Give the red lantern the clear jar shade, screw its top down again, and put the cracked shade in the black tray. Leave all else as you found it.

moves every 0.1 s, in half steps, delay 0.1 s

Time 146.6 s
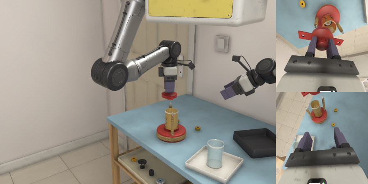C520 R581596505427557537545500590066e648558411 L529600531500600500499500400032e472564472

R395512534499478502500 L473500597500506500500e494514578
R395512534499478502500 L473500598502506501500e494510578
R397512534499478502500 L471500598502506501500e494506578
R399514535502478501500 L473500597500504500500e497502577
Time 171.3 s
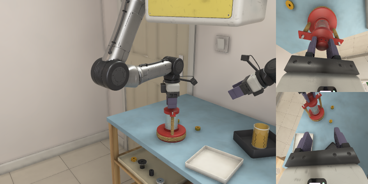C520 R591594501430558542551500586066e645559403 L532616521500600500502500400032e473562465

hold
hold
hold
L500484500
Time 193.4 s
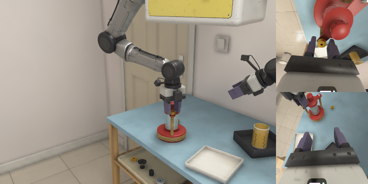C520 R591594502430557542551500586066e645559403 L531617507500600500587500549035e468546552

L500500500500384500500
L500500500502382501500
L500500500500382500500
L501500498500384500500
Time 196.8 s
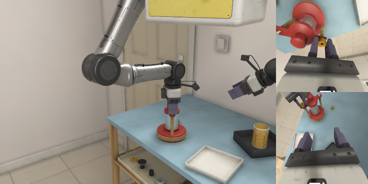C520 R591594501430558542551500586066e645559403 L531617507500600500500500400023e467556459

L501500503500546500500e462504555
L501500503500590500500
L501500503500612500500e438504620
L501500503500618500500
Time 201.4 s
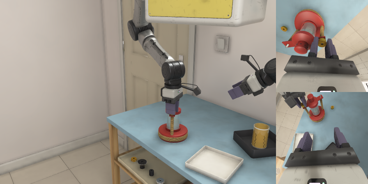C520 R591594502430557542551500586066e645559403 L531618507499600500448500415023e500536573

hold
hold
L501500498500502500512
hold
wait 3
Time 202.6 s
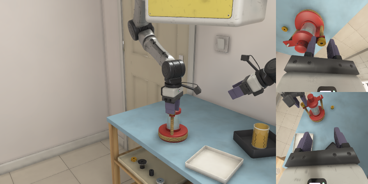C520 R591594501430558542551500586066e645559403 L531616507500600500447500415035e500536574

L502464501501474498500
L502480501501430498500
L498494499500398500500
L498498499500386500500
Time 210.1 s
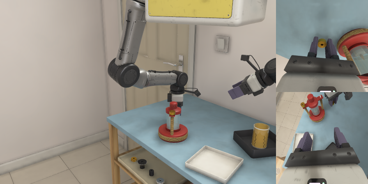C520 R591594501430557542551500586066e645559403 L543638554500600500488500401025e481571504

L500394500500480500500e492500491
L501396498499472502500e506502489
L497404490499466502500e512504479
L493418477498462499500e512504466
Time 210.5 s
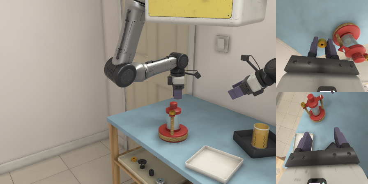C520 R591594501430557542551500586066e645559403 L543616554500600501500501400025e479570503

L485442452498462499500
L479466427499464502500
L475492418499470502500e507492386
L479516427500476500500e526488376
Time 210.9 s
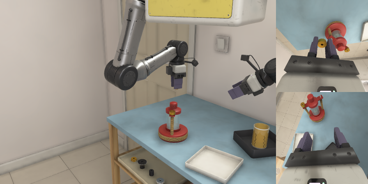C520 R591594502430557542551500586066e645559403 L540603545500600500526500404025e480571491

L485530452500484500500e529488402
L493536478
L497530497
hold
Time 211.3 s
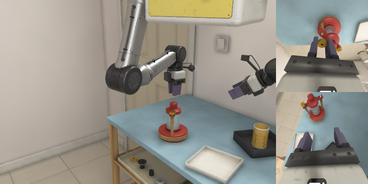C520 R591594501430558542551500586066e645559403 L537608534500600500538500407025e484568472

hold
hold
L500500500
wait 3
L500510500e508500494
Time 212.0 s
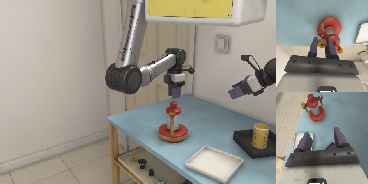C520 R591594501430558542551500586066e645559403 L537610534500600500538500407025e484568472

L503518499e517500487
L503524499e520500484
L500522500e518500485
L498520499
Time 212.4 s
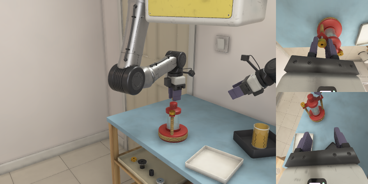C520 R591594501430558542551500586066e645559403 L537613534500600500538500407025e487568470

L500516500
L500510500
hold
hold
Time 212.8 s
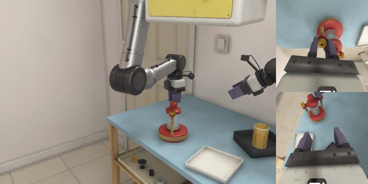C520 R591594501430558542551500586066e645559403 L537616534500600500538500407025e488568469

hold
L500504500
L500508500500506500500
L500508500500546500500
L499502502500588500500e426496568
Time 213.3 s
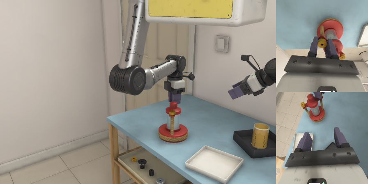C520 R591594501430558542551500586066e645559403 L537617534500600500534500406025e488568469

L499502502500612500500
L499502502500618500500e415486600
L500502500500618500500
L500502500500618500500e433476608
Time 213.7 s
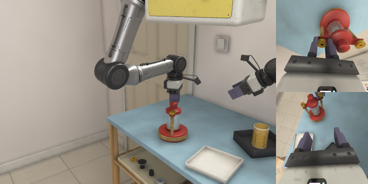C520 R591594501430557542551500586066e645559403 L537617534500600500457500410025e472567485

L500502500500618500500
L498502499500618500500
L498502499500618500500
L498502499500618500500e476464608
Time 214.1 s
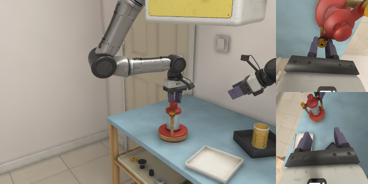C520 R591594502430557542551500586066e645559403 L537617534500600500404500471025e461562507

L498502499500616500500
L498502499500616500500
L498502499500618500500
L498502499500618500500
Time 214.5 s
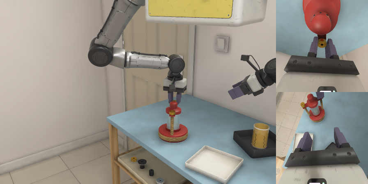C520 R591594502430558542551500586066e645559403 L537617534500600500414500551025e458554527

L498502499500616500500
L498502499500616500500
L498502499500618500500
L498502499500618500500
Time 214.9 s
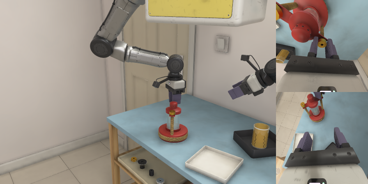C520 R591594502430558542551500586066e645559403 L537617534500600500480500598025e459548542

L498502499500616500500
L498502499500616500500
L498502499500618500500
L498502499500618500500
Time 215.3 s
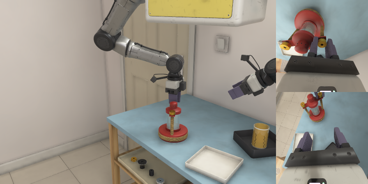C520 R591594502430558542551500586066e645559403 L537617534500600500559500580025e463543552

L498502499500616500500
L498502499500616500500
L500502500500616500500
L500502500500618500500
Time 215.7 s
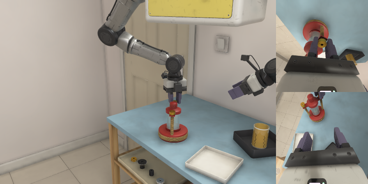C520 R591594502430558542551500586066e645559403 L537618534500600500600500510025e467538560

L500502500501618498500
L500502500501616498500
L500502500500616500500
L500502500500610500500
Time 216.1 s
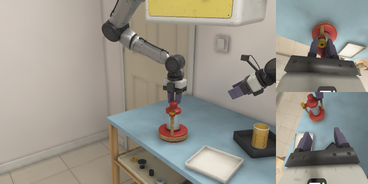C520 R591594502430558542551500586066e645559403 L537618534500600500574500433025e471534565

L500502500500574500500
L500502500500534500500
hold
hold
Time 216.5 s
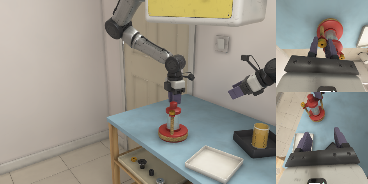C520 R591594501430558542551500586066e645559403 L537618534500600500538500407025e474532569

hold
L500502500500500500510
hold
hold
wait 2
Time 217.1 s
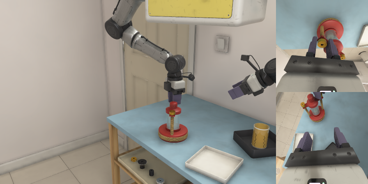C520 R591594501430558542551500586066e645559403 L537618534500600500537500407034e474532569

hold
L500498500500474500500
L500498500500430500500
L500500500500396500500
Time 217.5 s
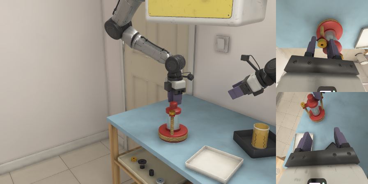C520 R591594502430558542551500586066e645559403 L537618534500600500549500413035e474532569

L500500500500384500500
L500500500500384500500
L500498500502384501500
L500500500502384501500
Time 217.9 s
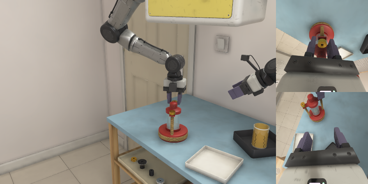C520 R591594501430558542551500586066e645559403 L537618534500600500597500476035e469536564

L501500498500384500500
L501500498500382500500
L500500500500382500500
L500500500500384500500
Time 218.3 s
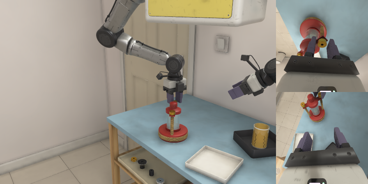C520 R591594501430558542551500586066e645559403 L537617534500600500583500556035e465540557

L500500500500384500500
L500500500500384500500
L500500500500384500500
L500500500500384500500
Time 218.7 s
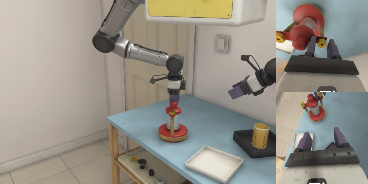C520 R591594501430558542551500586066e645559403 L537617534500600500515500599035e461544549

L500500500500384500500
L500500500500382500500
L500500500502384501500
L501500498500384500500
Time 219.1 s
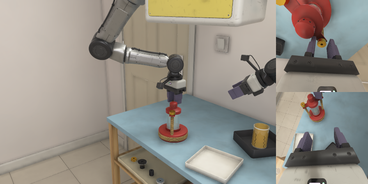C520 R591594501430557542551500586066e645559403 L537617534500600500436501577035e458549538

L501500498500384500500
L500502500500384500500
L500502500500384500500e511534413
L500500500500384500500
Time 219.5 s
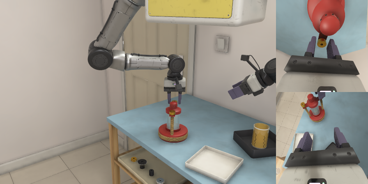C520 R591594501430558542551500586066e645559403 L537617534500600500400500505035e458557521

L500500500499384502500
L500500500499384502500
L503500499502384501500e549528394
L502500501502384501500
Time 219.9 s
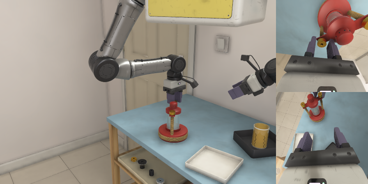C520 R591594501430558542551500586066e645559404 L537617534500600499429499429035e463563501

L500500500502384501500
L500500500500384500500e578516402
L501500498500384500500
L502500501502408501500e574506432
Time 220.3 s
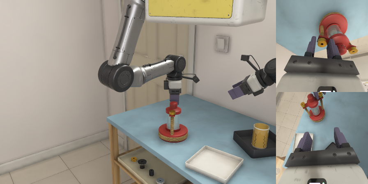C520 R591594501430558542551500586066e645559404 L537617534500600499505499400035e477568479

L504500499502448501500
L501500503502482501500
hold
hold
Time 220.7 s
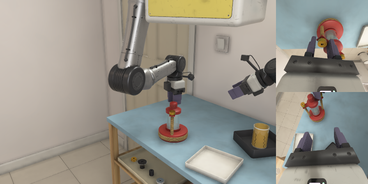C520 R591594502430558542551500586066e645559403 L537617534500600500539500408035e487568470

hold
L501498503
L501496503
hold
hold
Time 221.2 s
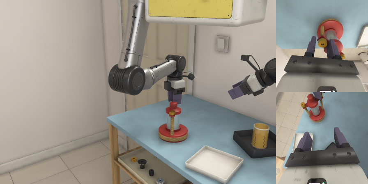C520 R591594501430558542551500586066e645559403 L537617535500600500538500408035e487569470

hold
L500500500500500500492
hold
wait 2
L499500502500500500492
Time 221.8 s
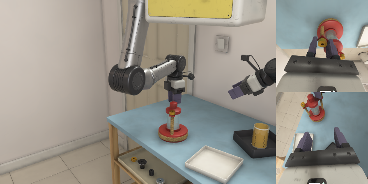C520 R591594501430558542551500586066e645559403 L537617535500600500538500407027e487569470

hold
hold
hold
L499500502500524500492
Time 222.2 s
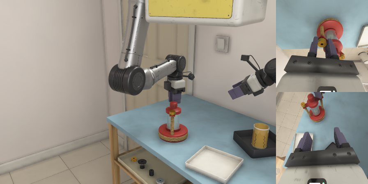C520 R591594501430558542551500586066e645559403 L537617534500600500538500407025e487569470

L501500503500570500500e441496554
L501500503500604500500
L499500502500616500500e414488597
L499500502500618500500
